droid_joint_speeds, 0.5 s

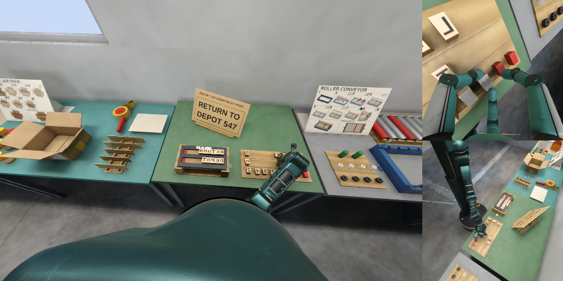R joints 32 22 92 17 -83 98, 509 -304 862, 11 -53 -84, -76 -59 27, 40, tips 0 -29 153, 24 14 152, -25 14 152. Torso joints 668. Base. Camera 101 20 1554, 57 16 -81, 27 -96 0

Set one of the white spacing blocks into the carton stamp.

[0.00, -0.01, -0.01, 0.00, 0.01, -0.01, 0.79, 0.000, 0.008, 0.000, -0.005, -0.003, 0.002, 0.008, -0.003, 0.000, 0.000, 0.000, 0.000, 0.000]
